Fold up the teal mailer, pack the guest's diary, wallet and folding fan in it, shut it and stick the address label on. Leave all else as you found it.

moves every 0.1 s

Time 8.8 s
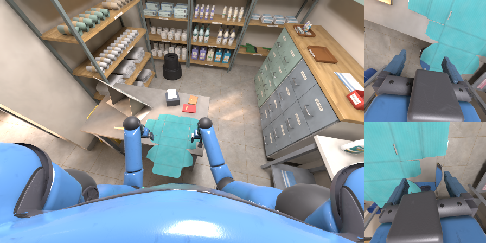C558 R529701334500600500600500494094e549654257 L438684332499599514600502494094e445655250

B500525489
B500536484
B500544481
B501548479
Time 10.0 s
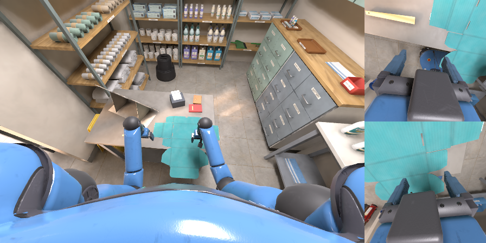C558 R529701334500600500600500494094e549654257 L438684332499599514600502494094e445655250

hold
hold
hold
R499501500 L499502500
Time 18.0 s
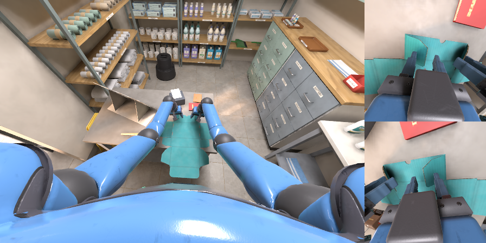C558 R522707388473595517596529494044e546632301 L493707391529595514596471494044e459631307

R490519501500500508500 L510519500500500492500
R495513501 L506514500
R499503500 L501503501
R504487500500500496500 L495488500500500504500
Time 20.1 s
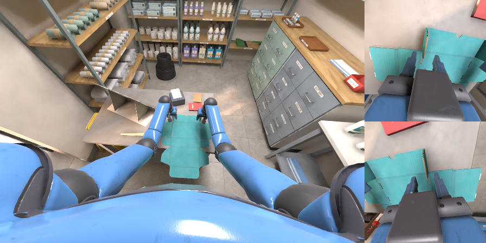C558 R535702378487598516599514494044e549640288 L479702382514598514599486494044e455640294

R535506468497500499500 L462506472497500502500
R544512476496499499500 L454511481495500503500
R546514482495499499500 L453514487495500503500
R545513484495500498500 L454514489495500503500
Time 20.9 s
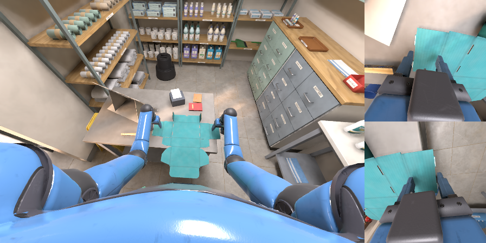C558 R566711362490599506599511494060e560646280 L447711369508600506600493495060e444646286

R502513500 L497513500
R500508501 L500508501
R500503500
hold
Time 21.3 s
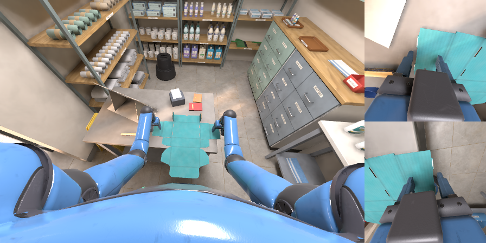C558 R567716362490599505599510495060e560645280 L446715368507600505600493495060e444646286

hold
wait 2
R500500501 L500501501
hold
R500500501
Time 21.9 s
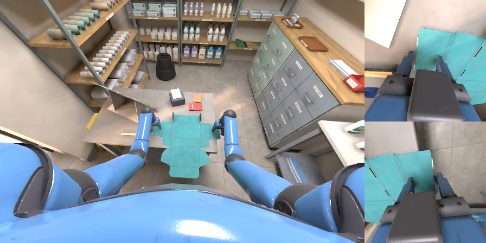C558 R567716362490599506599510495060e560645281 L446715369507600505600493495060e444646287

hold
hold
hold
R495501500 L505501501
R491500500 L509500501
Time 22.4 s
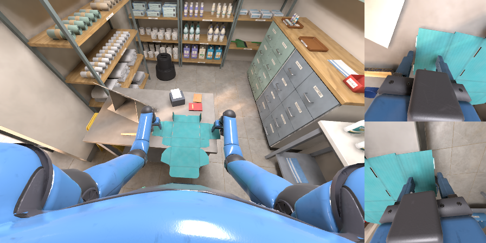C558 R565716362490599505599510495060e559645281 L447715369507600505600494495060e444646287

R493493501 L508494500500501498500
R497486501 L505486500500500497500
R494481500500500502500 L506480500500500496500
R490478499500500503500 L509478499500500495500
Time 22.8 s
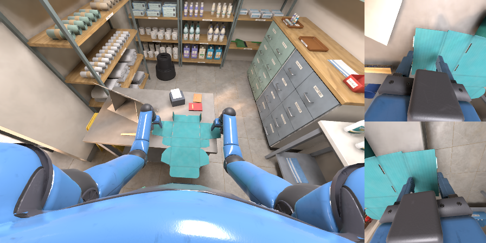C558 R564709362490599506599510494061e559646280 L449709369510599505599490495062e445646286

R487479500501500505500 L513479498500500494500
R485482501501500507500 L516482498499500493500
R483485501500500509500 L517485499499500492500
R485489501500499508500 L515488499499500492500
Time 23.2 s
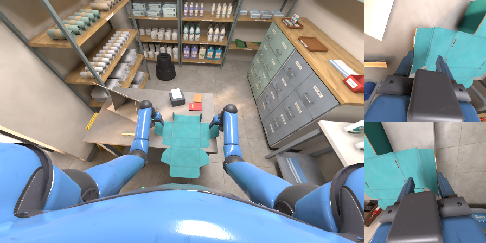C558 R558701363481598506598519494061e558646280 L454701369519598504598482495061e445646287

R500495501 L502496500
R515501500500500501500 L486504501500500499500
R523512500500500497500 L477514502500500503500
R524520500500500495500 L477520503500500505500
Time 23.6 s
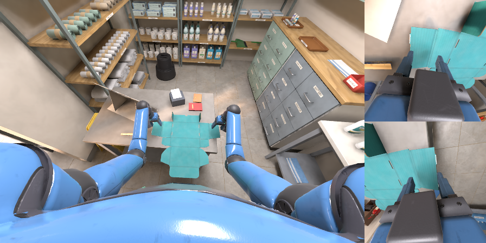C558 R565704362483598506598518495060e560646280 L448704369518598504598482495060e443646287

R515514500 L485514502
R505504500500500498500
hold
R500500499500500500500
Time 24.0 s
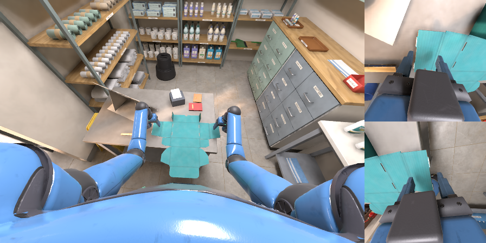C558 R567706362485599506599515495060e561645280 L446706369516599504599484495060e442645287

hold
R500500500
R497503501 L500505499
R493509502500499500500 L500513498500499501500
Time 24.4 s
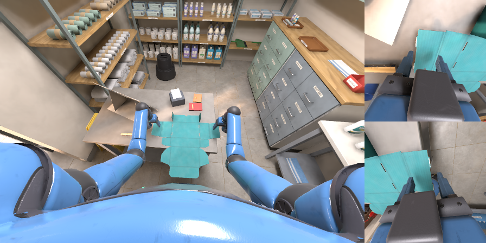C558 R566707363485599506599516495060e561645280 L445708369516599504599484495060e442645287

R492513501 L501516497
R494512500 L502513498
R494506500 L505506500
R492498500 L509497500
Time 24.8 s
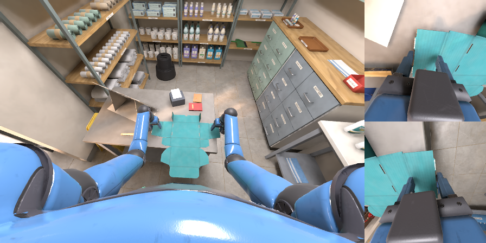C558 R563711363485599506599516496060e560645281 L447712368515599504599485495060e443646287

R490492500 L510490500
R490489500500500499500 L510486499500500501500
R488488500499500497485 L513485499500500502485
R486487501499500496500 L514486499500500504500
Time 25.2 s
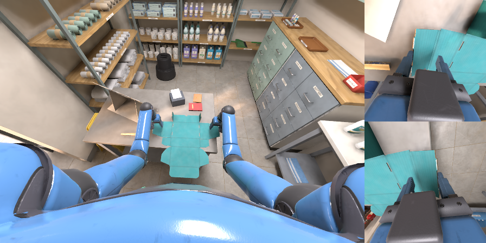C558 R560706363490599506599511495061e558646281 L451706369511599505599489496061e445646287

R484488501500500495471 L516488499500500505471
R483491501500499495500 L517491499500500505500
R486496501499499495476 L514496499500500505478
R491502500499500495500 L509503499501501505500
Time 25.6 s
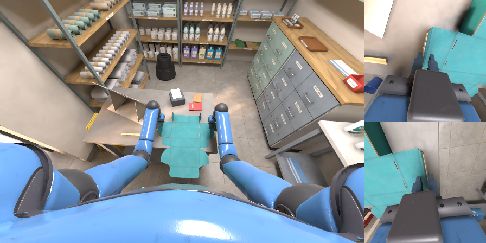C558 R554702363498600505600502496019e554646280 L457702368502600505600498496018e448646286

R496504500500500496500 L504505499500501503500
L501503499500500501500
R499501500
hold
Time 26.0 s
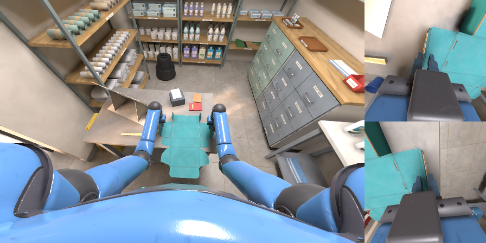C558 R554703363501600505600499496019e553646280 L457704368500600506600500495018e449646285

R500500500500500501481 L501500500500500500482
R500500500
R500500500500500500500
hold
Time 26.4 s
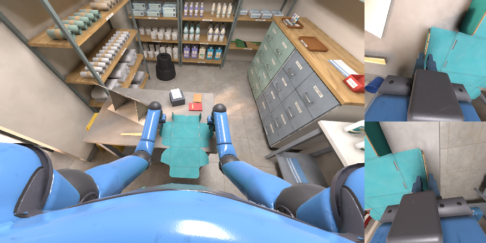C558 R554703363500600505600500496018e553646280 L457703368500600506600500495011e449646285

hold
L500501500
hold
hold
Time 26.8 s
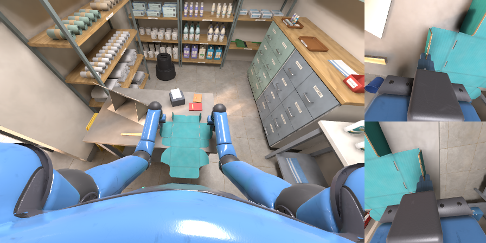C558 R554703363501600505600500495002e553646280 L457704368500600506600500495002e449646285

R498494500 L501494500
R495483500 L504482500
R490474500 L509474500
R485471501 L515471500
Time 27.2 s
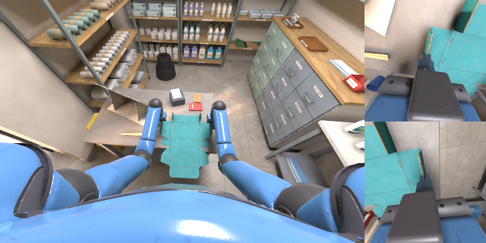C558 R551695363502600505600498495002e552646281 L459695368499600506600501495002e450646286

R479473501 L522473499
R474477502 L527477499
R470483502 L531483499
R466489502 L534489499
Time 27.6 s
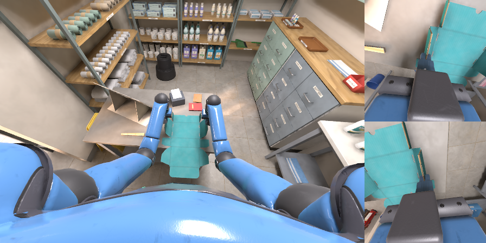C558 R542686364502600505600498495002e549644284 L469686368498600506600502495002e454645288

L521497500
R505505500 L495505501
R523511499 L478511502
R527516499 L475516502
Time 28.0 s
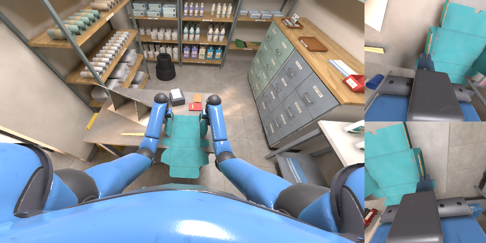C558 R544687364501600505600499495002e549644284 L467687368500600506600501495002e454645288

R521516499500500501540 L480516502500500499540
R513511500500500501540 L487512502500500499540
R508506500500500500540 L492507501500500500540
R508505500500500500540 L492504501500500500540
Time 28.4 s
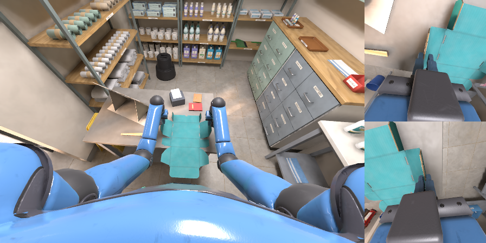C558 R549691363501600505600500495014e551645282 L462691368500600505600501495020e451646286

R507503500500500500540 L493502501500500500540
R504501499500500500540 L497501500500499500540
R501500499500500500540 L499500500500499500540
R500500500500500500540 L499500500500500500540
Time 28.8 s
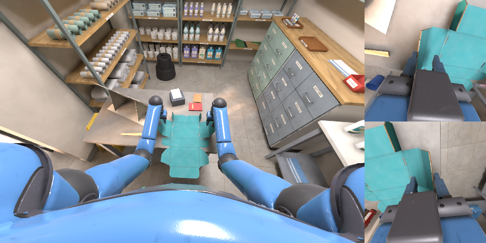C558 R550691363500600505600500495053e552645281 L460692368500600505600500496046e451646287

R500500500500500500540 L500500500500500500540
R500500500500500500534 L500500500500500500540
L500500500500500500527
hold
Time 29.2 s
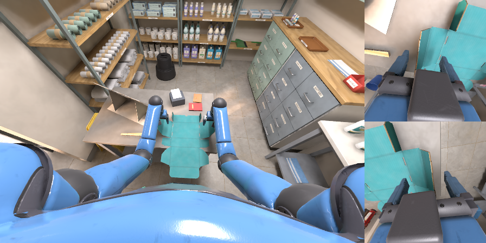C558 R550691363500600505600500495094e552645281 L460692368500600505600500496083e451646287

hold
hold
hold
R499500479 L499499478
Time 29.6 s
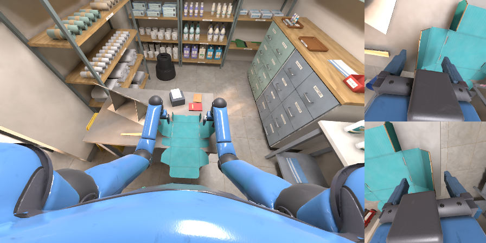C558 R550691362500600505600500495094e552645281 L460691367500600505600500496094e451646286

R498500458 L498499457
R498499448 L498500447
R497500449501500500460 L499501447500500499460
R492510460502500502460 L507510458502500497460
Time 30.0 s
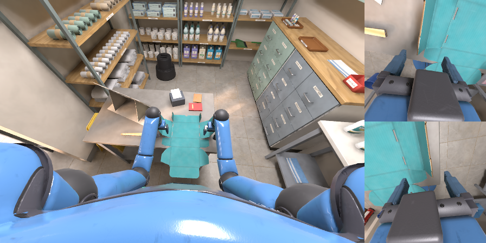C558 R550691344500600506600500495094e552652263 L460691348500600506600500496094e448653268

R487522474504500504460 L515521472504500496460
R489534488505500505500 L513533488505500495500
R495541497506500506464 L506541498505500494500
R498536500505500504500 L502537501504500495460
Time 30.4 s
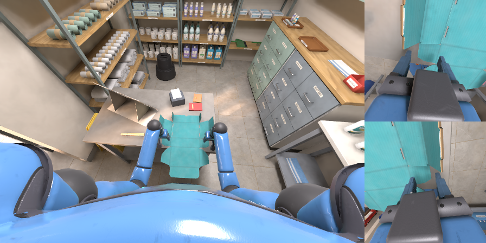C558 R545707336493599514600508496044e552655249 L464707340508599513600492496063e447655254

R499527500503500502500 L500529500503500497500
R499520500 L500521500
R500514500 L500515499
R500507500 L500508500
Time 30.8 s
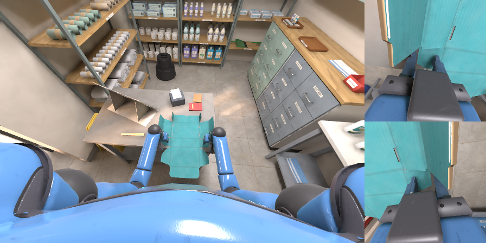C558 R545715337491598516599509496044e553655247 L465715341510598515599490495044e446655253

hold
hold
R495500500 L505501500
R491499501 L509500500
